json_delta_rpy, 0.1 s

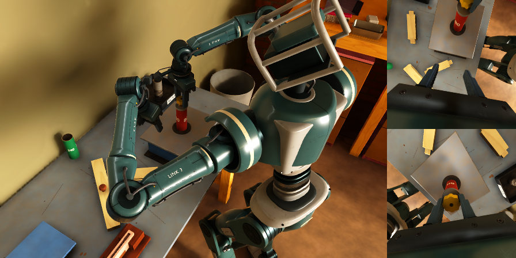R 380 156 245, 0 0 -100, 100 1 0, 37. L 302 329 281, 15 -31 -94, -90 -43 0, 60. Base. Camera -364 644 991, 57 -42 -71, -58 -82 2

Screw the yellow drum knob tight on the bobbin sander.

{"right": {"rotation": {"roll": 0.0, "pitch": 0.0, "yaw": -0.2}, "grip": 0.42}}
